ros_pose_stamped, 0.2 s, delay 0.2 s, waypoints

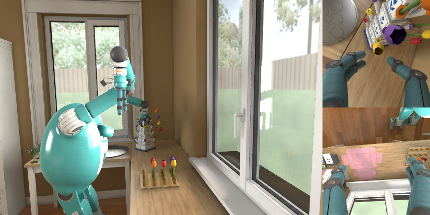R 287 -418 557, 0 0 -100, 0 100 0, 126, tips 0 -75 146, 12 74 147, -12 74 147. L 414 636 300, 0 54 -84, 89 39 25, 46, tips 0 32 145, 12 -31 146, -12 -31 147. Base. Camera 366 -1341 656, 10 99 -10, 99 -11 -2
right_pose: {position: {x: 0.2873, y: -0.4176, z: 0.5572}, orientation: {x: 0.000, y: 1.000, z: -0.001, w: 0.001}}
right_gripper: {position: 0.1261}
right_thumb: {thumb_x: 0.0000, thumb_y: -0.0749, thumb_z: 0.1456}
right_index: {index_x: 0.0115, index_y: 0.0736, index_z: 0.1467}
right_middle: {middle_x: -0.0115, middle_y: 0.0736, middle_z: 0.1467}
left_pose: {position: {x: 0.4141, y: 0.6363, z: 0.3001}, orientation: {x: -0.499, y: -0.819, z: -0.242, w: 0.149}}
left_gripper: {position: 0.0455}
left_thumb: {thumb_x: 0.0000, thumb_y: 0.0320, thumb_z: 0.1454}
left_index: {index_x: 0.0115, index_y: -0.0307, index_z: 0.1462}
left_middle: {middle_x: -0.0115, middle_y: -0.0306, middle_z: 0.1466}
base: {forward: 0.0000, left: 0.0000, turn_left: 0.000}

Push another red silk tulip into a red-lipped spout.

right_pose: {position: {x: 0.2878, y: -0.4177, z: 0.5566}, orientation: {x: 0.000, y: 1.000, z: 0.000, w: 0.000}}
left_pose: {position: {x: 0.4204, y: 0.5215, z: 0.2932}, orientation: {x: -0.589, y: -0.775, z: -0.180, w: 0.139}}
left_gripper: {position: 0.0464}
left_thumb: {thumb_x: 0.0000, thumb_y: 0.0328, thumb_z: 0.1453}
left_index: {index_x: 0.0115, index_y: -0.0317, index_z: 0.1461}
left_middle: {middle_x: -0.0115, middle_y: -0.0318, middle_z: 0.1465}
base: {forward: -0.0001, left: 0.0001, turn_left: 0.000}
